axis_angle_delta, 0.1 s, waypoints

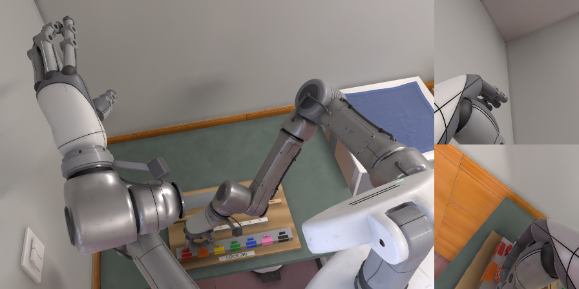R 541 11 54, 0 0 -100, 53 85 0, 0, tips 18 43 121, 20 56 122, 7 48 72, -10 45 64. L 503 147 853, 77 -62 -17, -35 -19 -92, 104, tips 9 10 133, 25 -112 135, 6 -113 135, -11 -113 131. Base. Camera -7 313 1235, 52 -39 -76, -66 -75 -8

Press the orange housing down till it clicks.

right position: 0.0 0.0 -1.0; rotation: -0.18 -0.92 -0.35 0.3; gripper: 0.0; thumb: 0.4 1.7 -0.7; index: 0.4 -1.5 -0.9; middle: 0.0 -0.1 0.1; ring: 0.0 0.0 0.1
left position: 0.0 0.0 0.0
base: 0.0 0.0 0.0
